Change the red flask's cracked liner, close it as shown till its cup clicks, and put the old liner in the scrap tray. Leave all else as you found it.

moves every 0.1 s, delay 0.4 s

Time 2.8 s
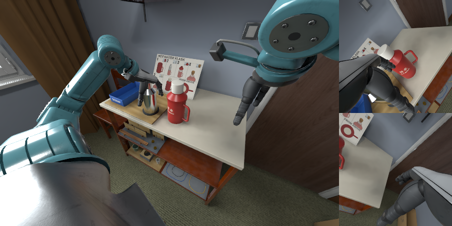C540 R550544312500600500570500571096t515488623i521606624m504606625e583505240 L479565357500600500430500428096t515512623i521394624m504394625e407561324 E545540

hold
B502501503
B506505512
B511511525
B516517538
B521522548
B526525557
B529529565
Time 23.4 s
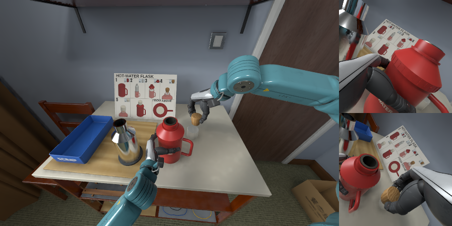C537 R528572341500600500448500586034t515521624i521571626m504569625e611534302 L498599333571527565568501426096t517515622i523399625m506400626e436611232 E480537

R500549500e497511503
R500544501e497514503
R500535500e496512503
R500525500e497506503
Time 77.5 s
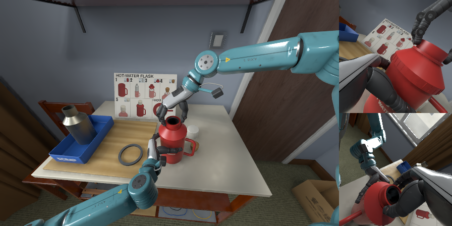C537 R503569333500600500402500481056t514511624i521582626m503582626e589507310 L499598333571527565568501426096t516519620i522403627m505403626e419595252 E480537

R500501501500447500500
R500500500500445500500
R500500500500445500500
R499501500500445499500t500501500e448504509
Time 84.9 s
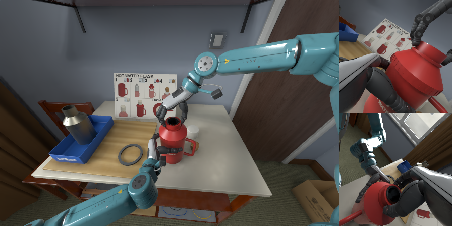C537 R503570333500600500402500481055t514511624i521582625m504581625e589508310 L499598333571527565567501426096t516519620i522403627m505404626e419595252 E480537

R500501501500447500500t500499500i500499500
R499500501500445500500
R499500501500445500500
R499501501500445500500
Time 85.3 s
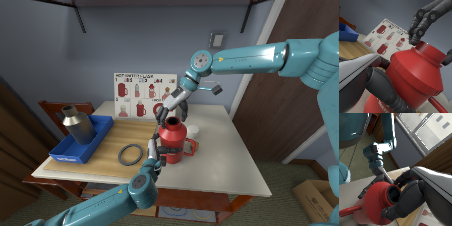C537 R503570333500600500417500445071t515504624i521591625m504590625e582513315 L499598333571527565567501426096t516519620i522403627m505404626e419595252 E480537

R500501501500445499500
R500500500501445499500e456498500
R499500500501445499500e460487494
R499500501501445499500e464479489
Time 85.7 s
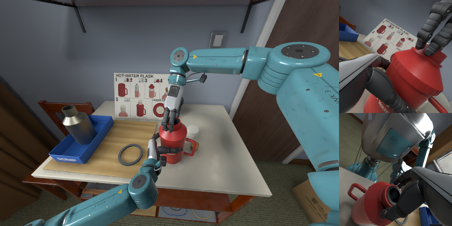C537 R503570333499600500481500402071t515504624i521590625m504590625e563519321 L499598333571527565568501426096t516519620i522403627m505404626e419595252 E480537

R499500502501445499500e472475486
R500500501501445500500
R500499501501445500500
R500500501501445500500e502486494
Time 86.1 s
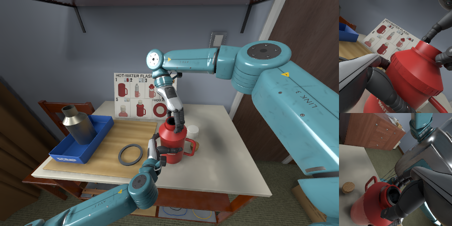C537 R503571333499600499557500418071t515504624i521589625m504590625e546515320 L499598333571527565568501426096t516519620i522403627m505404626e419595252 E480537

R499500501500445500500e505478490
R499500500500445500500
R499499500500445500500
R500500500500446500500
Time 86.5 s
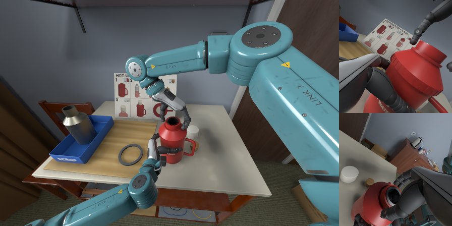C537 R503571334500600500599500483071t515504624i521589625m504590625e543508316 L499598333571527565568501426096t516519620i522403627m505404626e419595252 E480537

R500500500500446500500
R499500500500446500500
R499500500500446500500e546500498
R500500500500445500500
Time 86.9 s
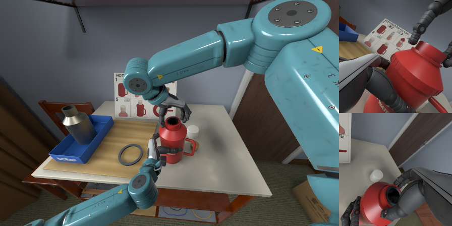C537 R503570334500600500586500551071t515504624i521589625m504590625e548502314 L499597333571527565568501426096t516519620i522403627m505404626e419595252 E480537

R500500499500445500500
R500501500499446500500
R500501500499446500500e552523492
R501500500500449501500
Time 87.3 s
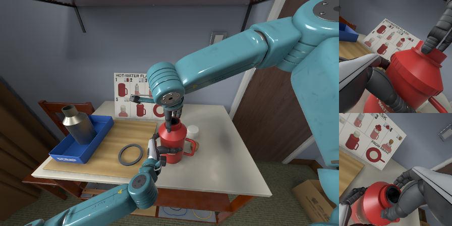C537 R503570334500600500514500599071t515504624i521589625m504590625e570503314 L499598334571527565568501426096t516519620i522403627m505404626e419595252 E480537

R501500501500468501500
R501500502499488501500
hold
hold
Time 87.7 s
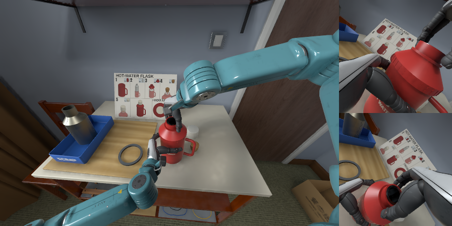C537 R502570333501600500447500585071t515504624i521589625m504590625e586509312 L499598333571527565568501426096t516519620i522403627m505404626e419595252 E480537

hold
Rt500506500i500495500m500494500
Rt500511500i500489500m500489500
R500501500t500512500i500488500m500488500
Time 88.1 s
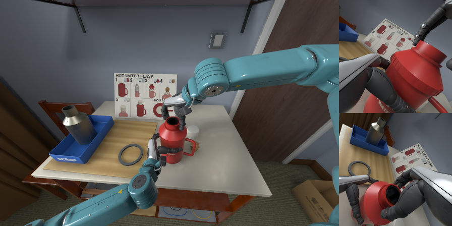C537 R503570333500600500432500573071t515504624i521589625m504590625e593513310 L499598334571527565568501426096t516519620i522403627m505404626e419595252 E480537

R499501500500504500500t500511500i500488500m500488500
R500501500500519500500t500505500i500501500m500498500e487489502
R500501500500536499500t502510499i500494499m501497499
R500501500500545499500t503522497i499486498m501493498
R500501501500547500500t504531493i499478496m500489497
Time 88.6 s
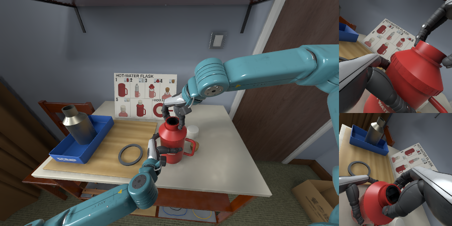C537 R503570334500600500432500574053t515513624i521581626m504580626e592513311 L499598333571527565568501426096t516519620i522403627m505404626e419595252 E480537

R500501501500548500500e453481505
R500500501500548499500t505532492i499477496m500487497
R500500501501548499500
R500500501501547500500t505532492
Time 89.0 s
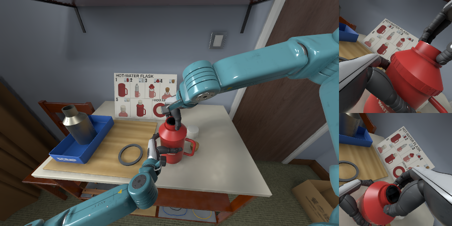C537 R503570334500600500468500595051t514514624i522581625m504580626e583507313 L499598333571527565568501426096t516519620i522403627m505404626e419595252 E480537

R501500501500547500500
R501501501500545499500e465498498
R500503501500534499500e472493494
R500505500500521500500
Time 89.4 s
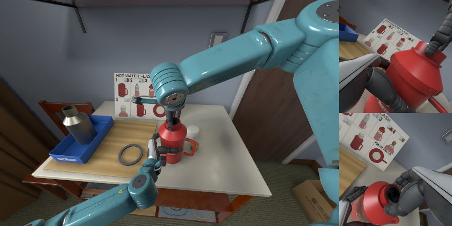C537 R503571334500600500544500590050t514514624i522579626m504578625e560502314 L499598334571527565568501426096t516519620i522403627m505404626e419595252 E480537

R501506500500515500500t507533492
R501507500500514500500
R500508500500514500500
R500507500499513500500t510533492i498480495
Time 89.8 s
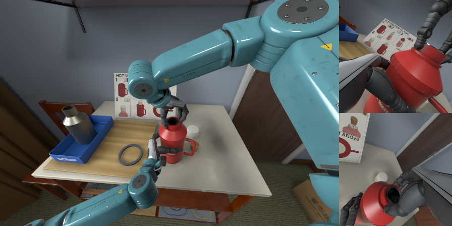C537 R503571334500600500585500553050t512514624i522579626m504578625e549501313 L499598334571527565567501426096t516519620i522403627m505404626e419595252 E480537

R501507500499513500500
R501507500499514500500
R501507500499515500500t513534492e493504501
R500507500499514500500
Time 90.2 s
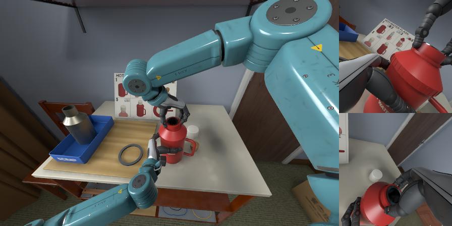C537 R503571334500600501593500537049t511514624i523578626m505578625e546502314 L499598334571527565567501426096t516519620i522403627m505404626e419595252 E480537

R500507500500511500500
R500507500500508500500t516534492i497481496
R500507500500507501500
R500507500499506501500
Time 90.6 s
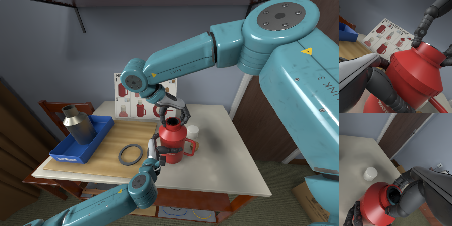C537 R503571334500600500598500519049t509513624i523577625m505578625e544503314 L499598334571527564567500426096t516519620i522403627m505404626e418595252 E480537

R500507500499506500500t518534492m499489498
R500507500499506500500
R500507500500506500500
R501507500500506500500
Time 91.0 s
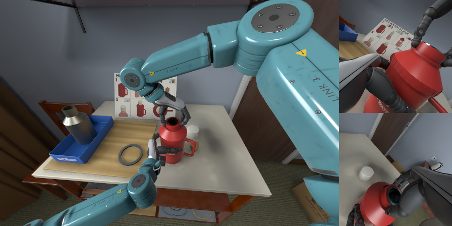C537 R503571334500600501600500507049t509513624i522578625m505578625e543504314 L499598334572527564567500425096t516519620i522403627m505404626e418595252 E480537

R500507500500507500500t519535491
R500507501499507501500
R500507501499507501500
R500500501500499500500 L500500501500500500500
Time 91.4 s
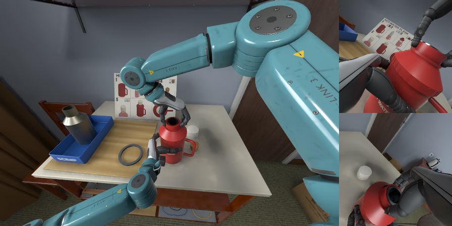C537 R503571334501600501600499501049t510513624i522578625m505578625e542504314 L499598334572527564566500425096t516519620i522403627m505404626e418595252 E480537

Rt521535491m498488498
hold
hold
R500501501 L500501500
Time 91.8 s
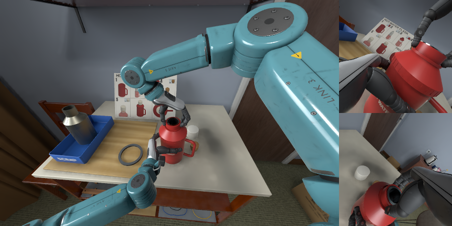C537 R503571334500600500600500496050t510513624i522578625m505578625e542505314 L499598333572527564566500425096t516519620i522403627m505404627e418595252 E480537

Rt511523496i498486498m500493499
Rt503505500i499497500m500498500
Rt500499500i500501500m500501500
R500501501500502500500t501499500i500501500m500502500
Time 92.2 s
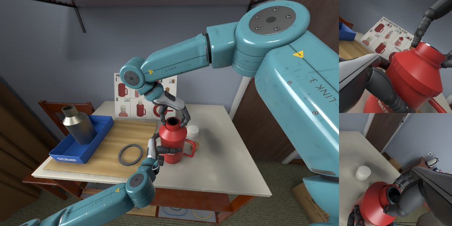C537 R503571334501600500600499500050t514513624i522578625m503578625e542504314 L499598333574527562564500424096t515519620i522403627m505404627e417594252 E480537

Rt501499500i500502500m500502500 Lt499485503i498523502
Rt501498500i500502500m500503500
R500501500500494500500t502494500i500507500m500507500
R500501500500475500500t502488500i499512500m501513500
R500500500500458500500t502488500i499514500m501514500
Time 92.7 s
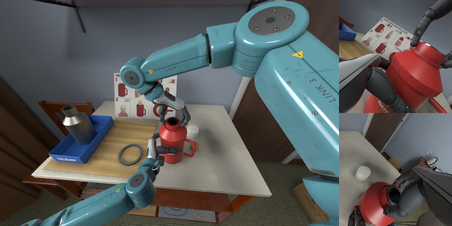C537 R503571334501600500600499499054t513511624i522580625m503579625e542504314 L499598333573527563565500424096t515519620i522403627m505404627e417594252 E480537

R500499500500450500500t501492500i499509500m501509500e524488497
R499500500500448500500
R499500500500447501500
R500497500500453501500e537493496
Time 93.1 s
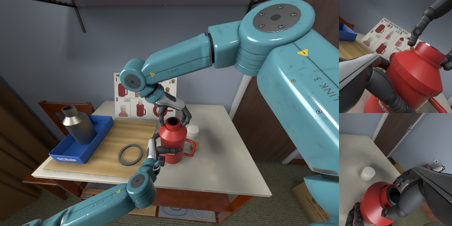C537 R503571334501600501597499522071t514503624i522589626m503589626e543503314 L499598333572527563566501425096t516519620i521403627m504404627e418595252 E480537

R501486500500471500500t500501500
R503476500500486500500
R513472503500489500500
R526476507500485500500
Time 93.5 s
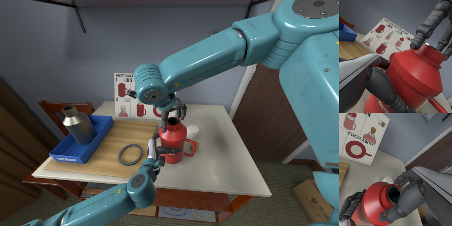C537 R503571334500600501549499587083t515498624i521596626m504595626e559499313 L499598333572527564566501425096t516519620i521403627m504404627e418595252 E480537

R537490510500483500500
R541506511500482500500
R539521510499482500500
R534530508499482500500
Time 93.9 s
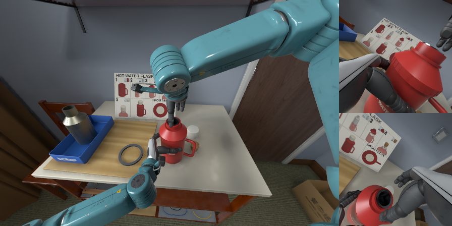C537 R507562335500600501532499595082t515499624i521596626m504595626e567496310 L499598333572527564566501425096t516519620i521403627m504404627e418595252 E480537

R527537506500482500500
R520541505500482500500
R514545504500482500500
R509546502500482500500e522537494
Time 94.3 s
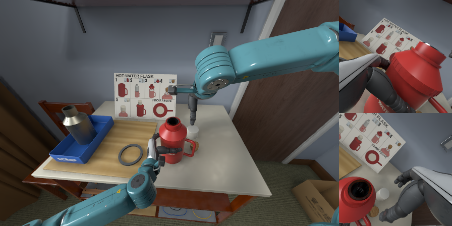C537 R524567339499600500503500600082t515499624i521596626m504595626e596508306 L499598333572527564566501425096t516519620i521403627m504404627e418595252 E480537

R506547501500482500500e516537496
R503546501500483500500e512531495
R501542501500484500500e507527497
R500537500500487500500e504519499
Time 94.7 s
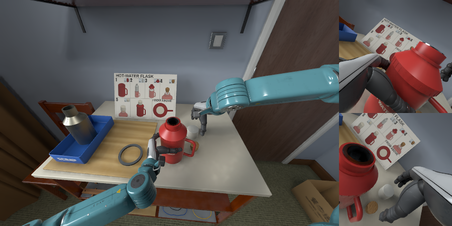C537 R530583341499600500479499598082t515499624i521596626m504595626e606519303 L499598333572527564566501425096t516519620i521403627m504404627e418595252 E480537

R501530500500491501500
R500521500500495501500
R500510501
R500503500
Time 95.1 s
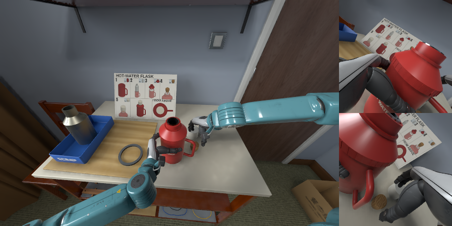C537 R531603341500600500455500589082t515499624i521596626m504595626e611535302 L499598334572527564566501425096t516519620i521403627m504404627e418595252 E480537

hold
hold
hold
hold
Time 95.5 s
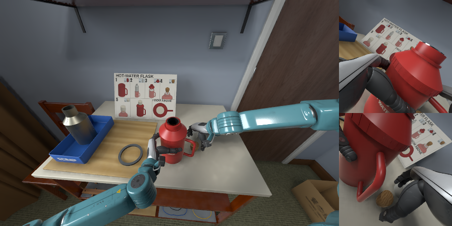C537 R531609341499600500451499587082t515499624i521596626m504595626e611536302 L499598333572527564566501425096t516519620i521403627m504404627e418595252 E480537

hold
R499500500
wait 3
R500507500t500504500i500497500m500496500
R500515500t500510500i500491500m500491500e498510502 Lt497485503i499523502
R500518500t500512500i500489500m500488500
R500516501t500512500i500489500m500488500
R500510501t500511500i500489500m500488500
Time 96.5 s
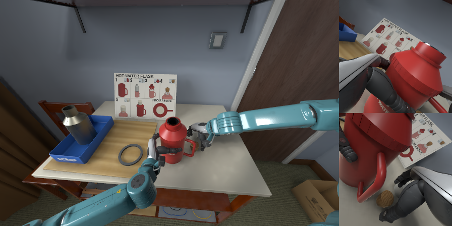C537 R531609341499600500451499587082t515499624i521596626m504595626e611536302 L499598333572527564566501425096t516519620i521403627m504404627e418595252 E480537

R500505500t500510500i500489500m500488500
Rt500510500i500488500m500487500
R500501500t500509500i500487500m500487500
Rt500509500i500487500m500488500
